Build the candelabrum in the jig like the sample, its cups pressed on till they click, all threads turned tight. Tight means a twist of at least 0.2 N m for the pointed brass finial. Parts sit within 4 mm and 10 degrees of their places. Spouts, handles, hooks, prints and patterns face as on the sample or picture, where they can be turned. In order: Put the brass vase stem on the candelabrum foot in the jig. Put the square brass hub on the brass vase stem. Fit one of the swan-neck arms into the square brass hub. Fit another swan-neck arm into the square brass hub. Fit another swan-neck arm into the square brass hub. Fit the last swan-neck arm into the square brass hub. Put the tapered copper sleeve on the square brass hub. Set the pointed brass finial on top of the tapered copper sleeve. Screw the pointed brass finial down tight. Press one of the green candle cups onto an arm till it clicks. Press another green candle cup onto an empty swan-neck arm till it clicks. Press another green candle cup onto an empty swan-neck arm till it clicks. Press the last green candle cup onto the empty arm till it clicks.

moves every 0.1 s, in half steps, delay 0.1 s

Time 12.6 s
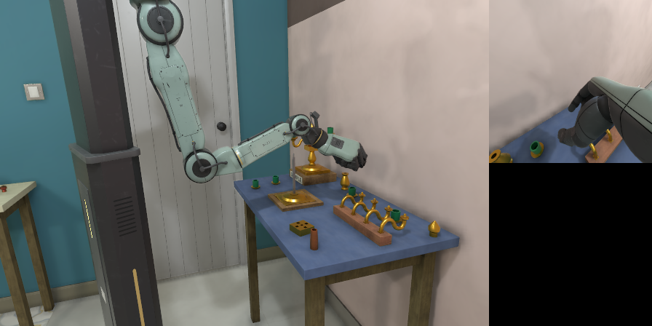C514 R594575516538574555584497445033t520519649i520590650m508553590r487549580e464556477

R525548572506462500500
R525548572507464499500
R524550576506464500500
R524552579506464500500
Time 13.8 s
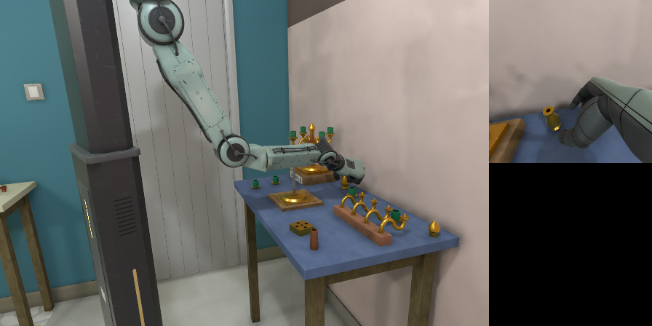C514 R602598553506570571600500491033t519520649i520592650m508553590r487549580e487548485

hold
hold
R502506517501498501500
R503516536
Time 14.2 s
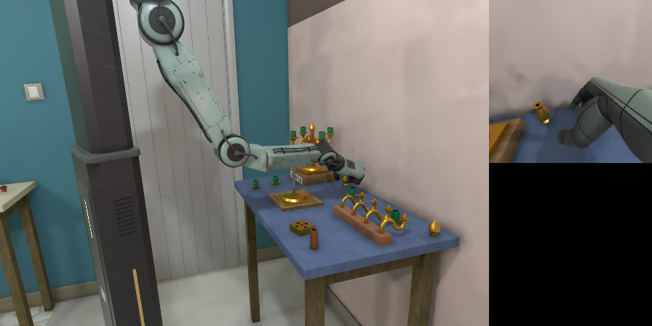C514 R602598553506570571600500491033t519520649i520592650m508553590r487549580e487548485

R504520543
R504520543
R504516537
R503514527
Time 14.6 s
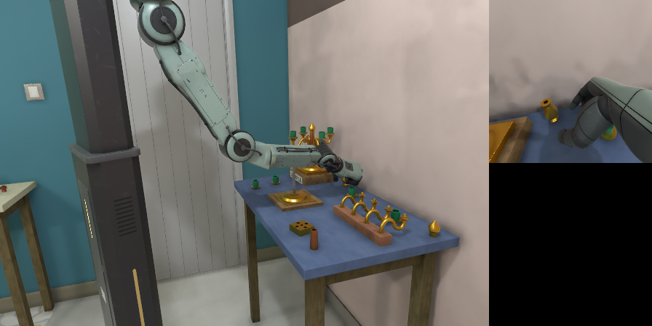C514 R603603564505569572600501492033t519520649i520592650m508553590r487549580e492545491

R502508514
hold
hold
hold
hold
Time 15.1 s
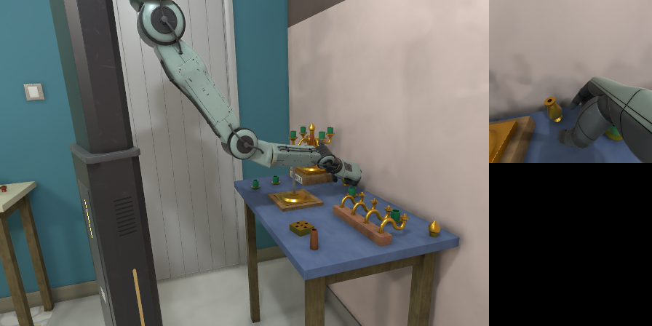C514 R604604566505569572600501492034t519520649i520592650m508553590r487549580e494544492

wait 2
R497488476t500498500i500503500
R496476457t500495500i500506500
R501474469504500499500t500495500
R510478493510502499500
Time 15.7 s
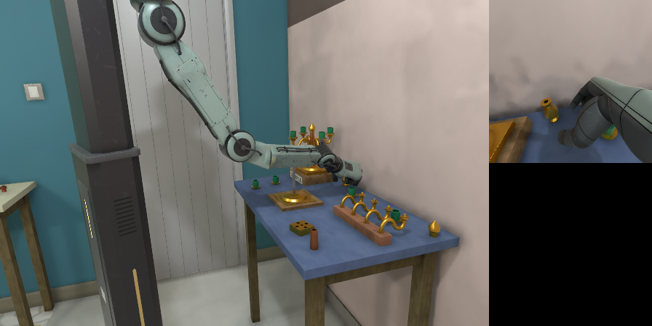C514 R603602561506570572600501492037t519518649i520595650m508553590r487549580e491546489

R518488516510502499500
R520498528507502499500
R512504522504502499500
R504502513
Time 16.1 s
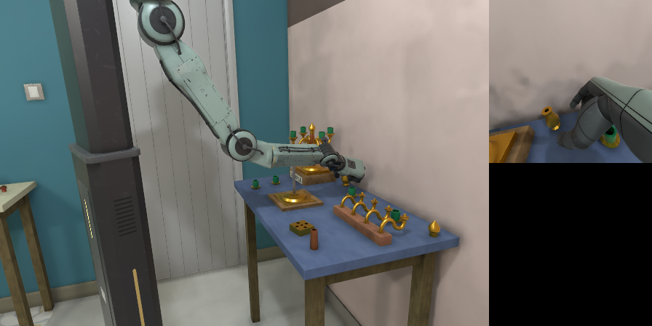C514 R606599563507565576600500490041t519515649i520598650m508553590r487549580e494544490

R500502506
hold
hold
hold
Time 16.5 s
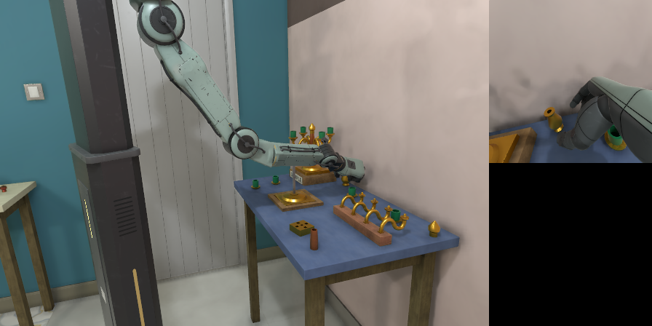C514 R607599565508564576599500490041t519515649i520598650m508553590r487549580e495543491

hold
hold
R501508516t500505500i500497500
R504518534t500507500i500495500
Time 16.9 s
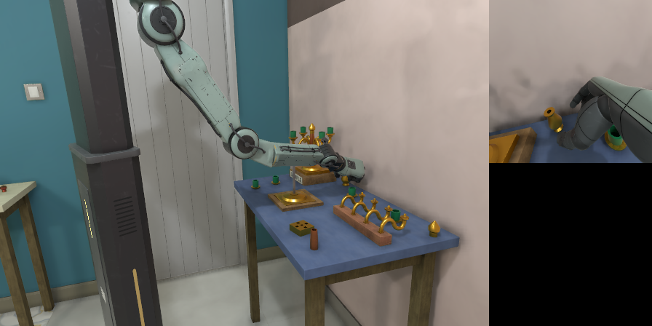C514 R607599565508564576599500490041t519515649i520598650m508553590r487549580e495543491

R507520543i500495500
R505522541t500504500i500495500
R504518534t500503500i500495500
R503512527t501503500i500495500
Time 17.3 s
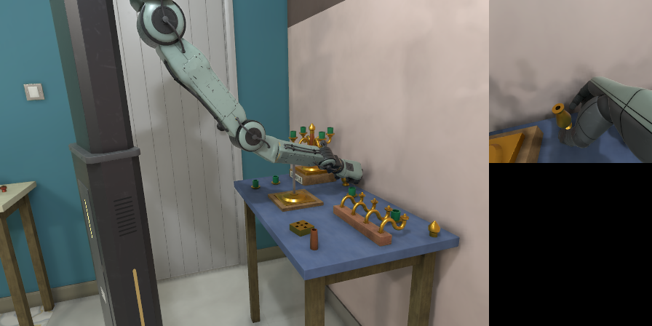C514 R608604574508564577599500490031t519522649i520592650m508553590r487549580e500539496

R502506514t501504500i500495500
Rt500504500i500495500
Rt500504500i500499500
Rt500504500
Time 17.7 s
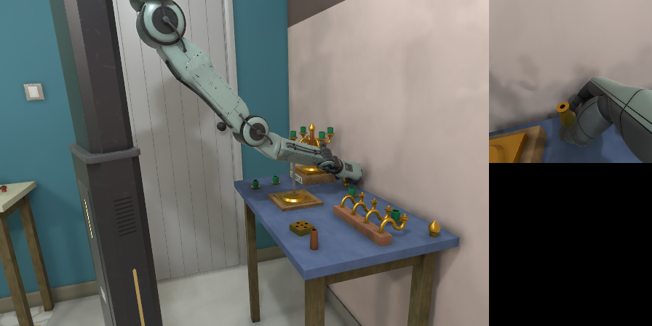C514 R608605577508564576599500490024t520527649i520587650m508553590r487549580e503535499

Rt500504500
Rt500504500
Rt500504500
Rt500504500
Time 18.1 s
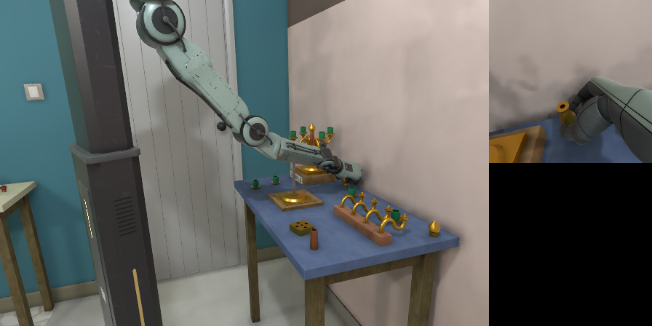C514 R608605577508564576599500490020t520531649i520588650m508553590r487549580e503535499

Rt500504500
Rt500504500
Rt500504500
Rt500502499i500495499
Rt500509497i501487497m500500497r500500497
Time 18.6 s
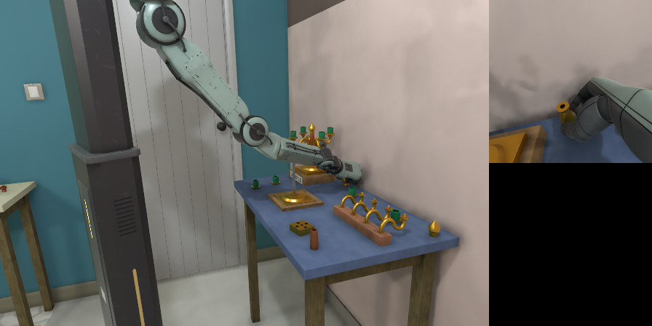C514 R608605577508564576599500490016t520535649i520588650m508553590r487549580e503535499

Rt501516495i502480496m500499496r500500496
Rt502519494i503480495
Rt501520494m500500496r500500497
Rt501521493i503480495m500500496r500500497
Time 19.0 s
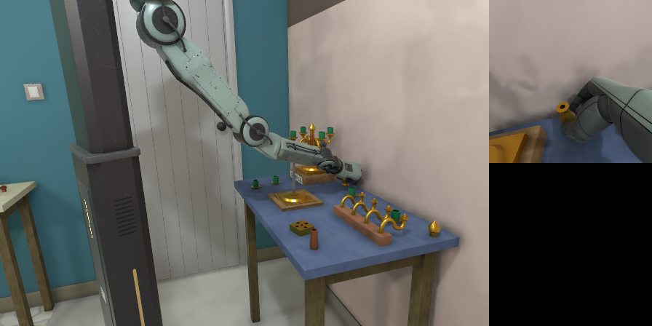C514 R608605577508564576599500490013t520536648i520584650m508552586r487549576e503535499

Rm500500496r500500497
Rt502521493i503479495m500500496r500501497
R500498500t502522493m500500496r500501497
R497482500500498500500m500500496r500501497
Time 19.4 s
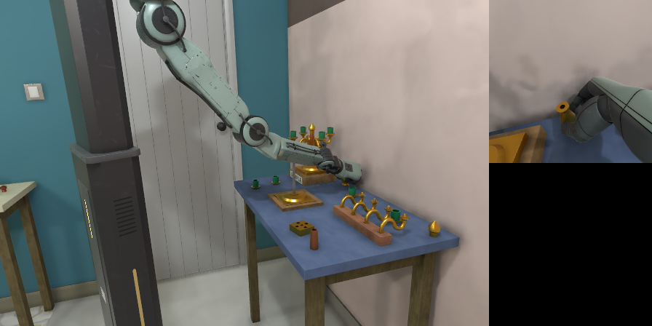C514 R608605577508564576599500490013t520536648i520584650m508552581r487549573e503535499

R492462497m500501497r500501497
R479454486500496500500
R466456477501494499500m500502498r500501498
R460456474503494500500
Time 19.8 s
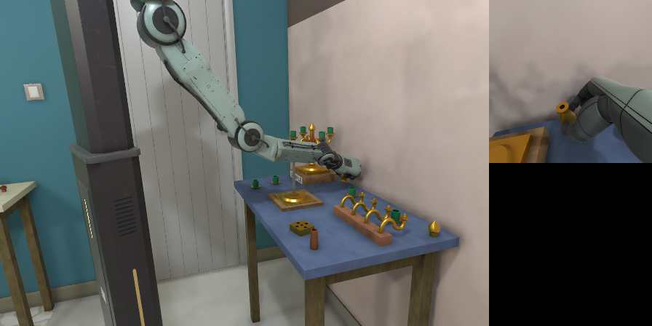C514 R606599576506565576600500492013t520536648i520584650m508553577r487550569e497540496

R453456473503492500500
R445454469503490500500
R436450463503488500500
R431446458504484502500
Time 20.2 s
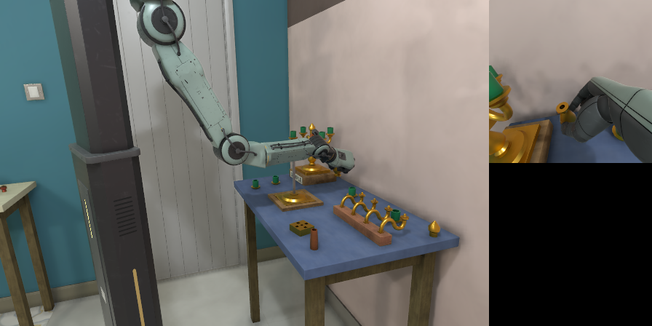C514 R595589569502564577600500497014t520536648i520584650m508554575r487551568e485549489

R428442455504484502500
R430438456503484500500
R432436459503482500500
R435436459501482501500
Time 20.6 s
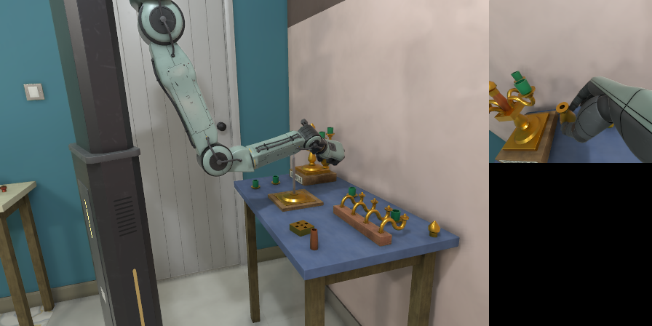C514 R580577559494563578600500507014t520536648i520584650m508554575r487551568e472554481

R435434459500482500500
R435432459500482500500
R434434458499482501500
R431436458499482501500
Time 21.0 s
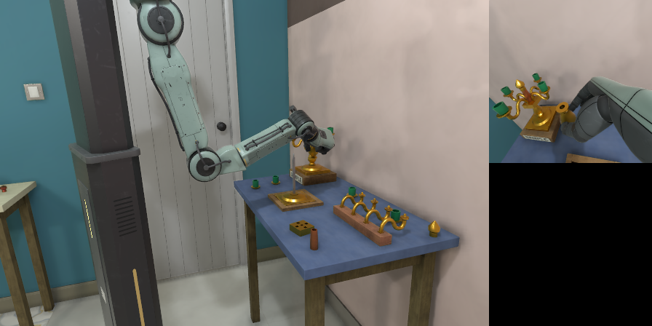C514 R565563549486563576598500518014t520536648i520584650m508554575r487551568e465556477

R430444456500482500500
R431454458500482500500
R439474466500486503500
R456498476500490503500
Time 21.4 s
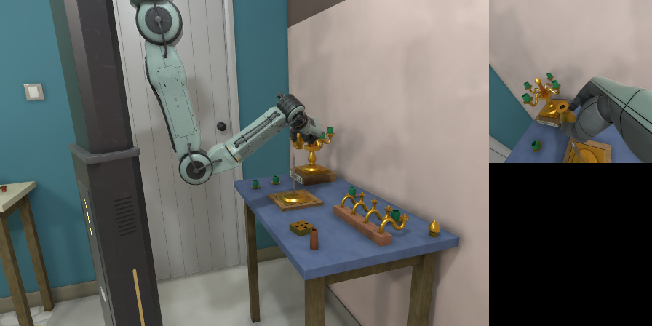C514 R547550538477565573595500530014t520536648i520584650m508554575r487551568e457557473

R475512488501492501500
R492514497
R497510500
R500504500500498500500
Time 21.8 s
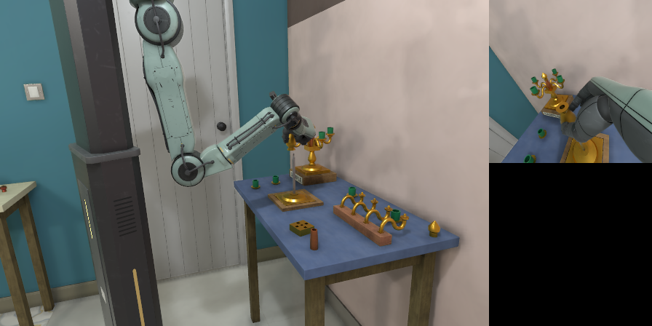C514 R543552536473564572594501534014t520536648i520584650m508554575r487551568e454558473

hold
hold
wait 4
R500500500
R504502502
